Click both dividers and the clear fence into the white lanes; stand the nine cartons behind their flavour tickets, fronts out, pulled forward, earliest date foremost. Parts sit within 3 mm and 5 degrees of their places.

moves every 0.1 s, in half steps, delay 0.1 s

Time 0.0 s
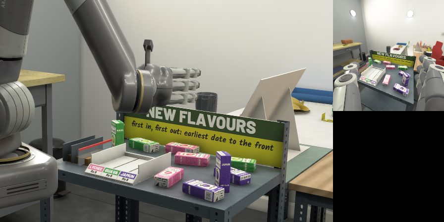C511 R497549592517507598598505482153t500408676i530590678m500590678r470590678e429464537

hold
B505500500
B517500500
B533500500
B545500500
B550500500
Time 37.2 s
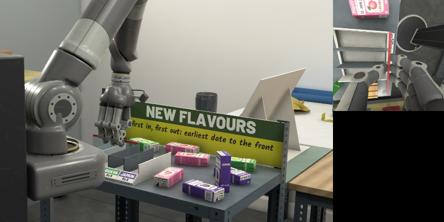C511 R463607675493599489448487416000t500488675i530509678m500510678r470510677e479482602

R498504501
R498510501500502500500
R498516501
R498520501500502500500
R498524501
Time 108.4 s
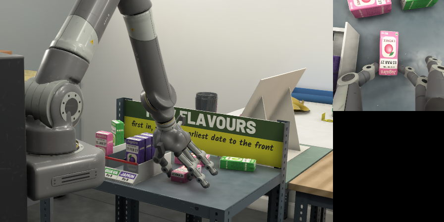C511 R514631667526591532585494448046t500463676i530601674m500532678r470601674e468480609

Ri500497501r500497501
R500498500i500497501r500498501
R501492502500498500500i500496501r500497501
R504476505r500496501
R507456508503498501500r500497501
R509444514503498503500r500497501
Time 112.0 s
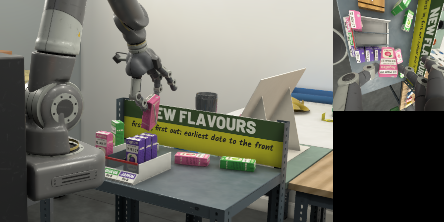C511 R484576687520592533532462586044t500464676i530595676m500532678r470595676e449465580

R452494520486432475500
R450494521486430475500
R449494519486430477500
R450494521486432477500
R450492521486432477500
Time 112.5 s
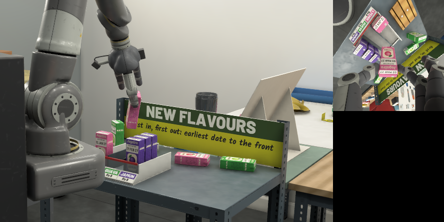C511 R472575692519592533470473591044t500464676i530595676m500532678r470595676e449465582

R450498521486430477500e513504515
R452508520486430477500e520506521
R459530518489442480500e520510529
R470556512493460485500
R483564506497478492500
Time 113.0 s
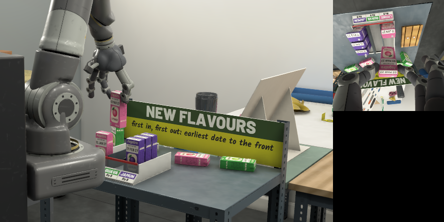C511 R459580697518593533419495558044t500464676i530595676m500532678r470595676e454468590

R494554502499492498500
R499538498
R499524498
R499514498
R499508498
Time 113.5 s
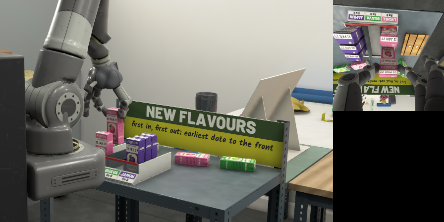C511 R458591698518593533415497553044t500464676i530595676m500532678r470595676e457470595

R501504497
hold
hold
hold
R498504494498498501500
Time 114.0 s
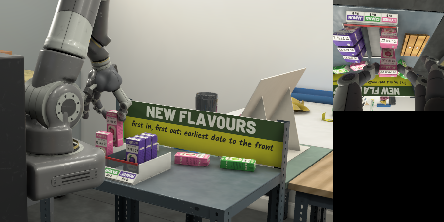C511 R458593698518593533415497553044t500464676i530595676m500532678r470595676e457470596

R494510489497498503500
R493524485497498505500
R493536485497498505500
R494544489
R496544493
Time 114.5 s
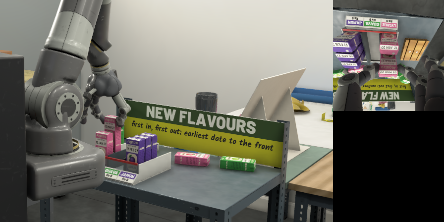C511 R457599695514594531414496552044t500464676i530595676m500532678r470595676e459472598

R496536493
R495524491
R496516493
R499510496
R499506498
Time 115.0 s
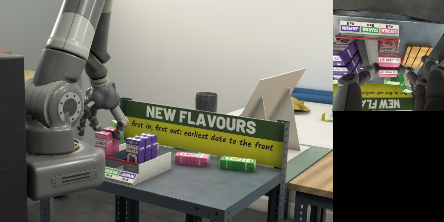C511 R455607693514594531414496552044t500464676i530595676m500532678r470595676e459474602

hold
hold
hold
R500502500t500506499m500489497
Rt500501500m500499500
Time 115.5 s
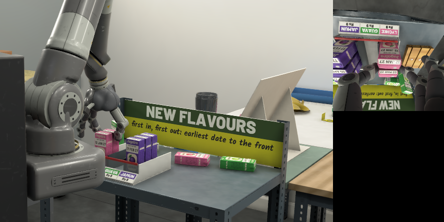C511 R455608693514594531414496551045t500464676i530595676m500532678r470595676e459474602

Rt500498500m500501500
Rt500497500m500502500
Rt500496500m500503500
Rt500492500i500508496m500508500r500509496
R502494499t500484500i500519490m500517500r500519490
R500484500t500478500i500520489m500523500r500520489
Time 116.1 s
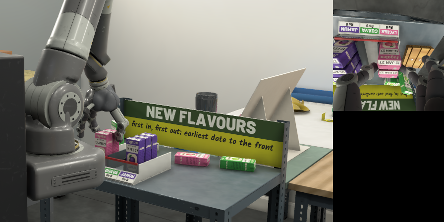C511 R455608693514594531414496552062t500456676i530602673m500541678r470602673e459474602

R500470500t500474500i500516490m500526500r500518488
R504456501t500476500i500513490m500525500r500513490
R523442505498498501500m500517499r500509492
R545440515496494501500t500489499i500507494m500509499r500506495
R573474522494492502500
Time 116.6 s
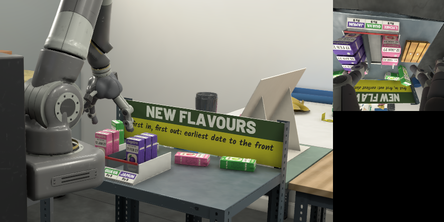C511 R462594695513594530413496549124t500427676i530623658m500573678r470624657e460471595

R592512531492490501500t500497500
R600534534492488501500i500501499
R601538532494488502500
R598538529494490502500
R598536529494490502500e575558528
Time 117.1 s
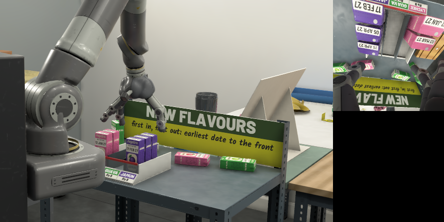C511 R487602703509597525408498540126t500424676i530624657m500573678r470625657e479482603

R597538533494488502500
R599538533494488502500
R599536531494488502500
R594536530496488501500
R585538529496490501500
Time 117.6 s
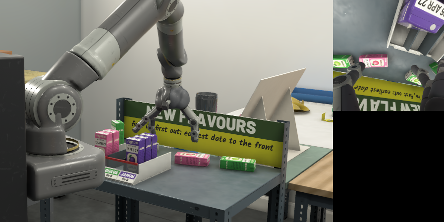C511 R514613711503598519404497529126t500424676i530625657m500573678r470625657e497501611

R573538522496492501500
R547534514
R523528507499498498500
R508518504
R501510502
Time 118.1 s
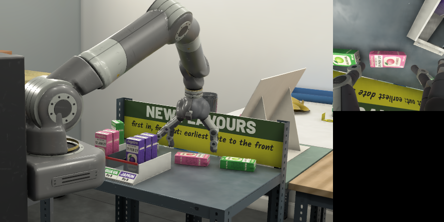C511 R525621715502599517403497525126t500424676i530625657m500573678r470624657e502512616

hold
R499502498
hold
hold
R500508500
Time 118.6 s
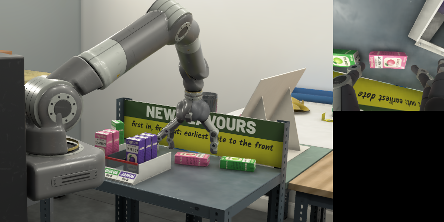C511 R525622715502599517403498525126t500424676i530625657m500573678r470624657e502512616

R497520499500498500500
R497532499
R499536498
R500530500
R500522500
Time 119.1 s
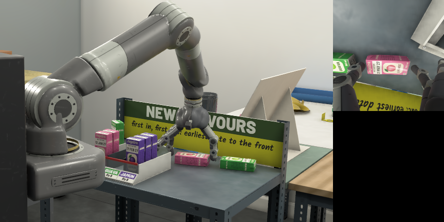C511 R525630715502599517403498524126t500424676i530625657m500573678r470624657e503516618

R500514500
R500508500
hold
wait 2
Rt500509500m500491500
Rt500513500m500488500
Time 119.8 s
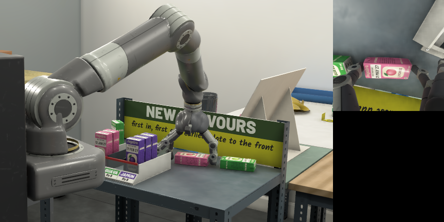C511 R525632715502599517403498524126t500424676i530625657m500573678r470624657e503517618

Rt500506500m500499500
Rt500501500i500498502m500497501r500499501
Rt500504501i500493506m500488502r500495504
Rt500508501m500480501r500491507
Rt500509501i500492506m500483501r500492507
